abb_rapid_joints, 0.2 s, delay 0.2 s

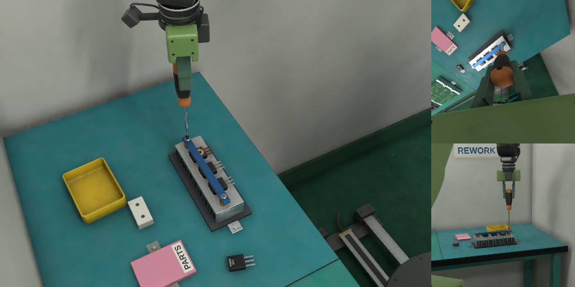R joints 5 29 107 0 44 160, 788 -59 222, 0 0 -100, 27 -96 0, 31. Torso joints 599. Base. Camera 625 533 769, 12 -64 -76, -99 -17 -1
MoveAbsJ [4.6,29.0,106.6,-0.1,44.2,159.8], vmax, fine, tool0;
g_MoveTo 30.8;
Set_torso [598.8];
Set_base [0.0,0.0,0.0];

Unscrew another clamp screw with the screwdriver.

MoveAbsJ [4.7,29.4,106.4,-0.3,44.4,134.2], vmax, fine, tool0;
g_MoveTo 0.0;
